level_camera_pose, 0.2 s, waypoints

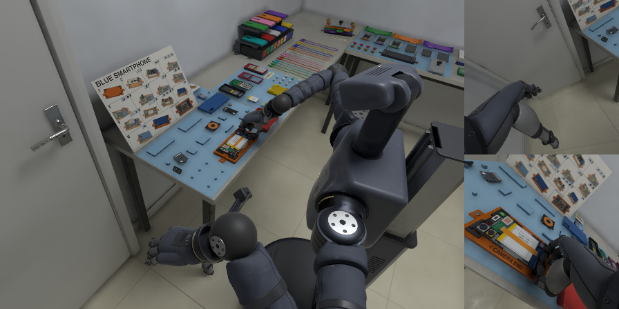R 127 777 930, 0 100 0, -87 0 49, 3, tips 18 33 107, 19 59 108, 7 43 74, -9 40 66, -21 39 60. L -64 581 274, 0 100 0, 93 0 -37, 96, tips 15 12 123, 21 -106 124, 4 -106 125, -13 -107 122, -28 -104 102. Base. Camera 800, 5 69 72, 100 -7 0
R532694483500600500413500549003t500500500i500500500m500500500r500500500l500500500 L484645319500600500593500463096t500500500i500500500m500500500r500500500l500500500 B500500500

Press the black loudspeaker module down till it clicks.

R532695483500600500413500549000t500502499i500498499m500500499l501500500 L484645318
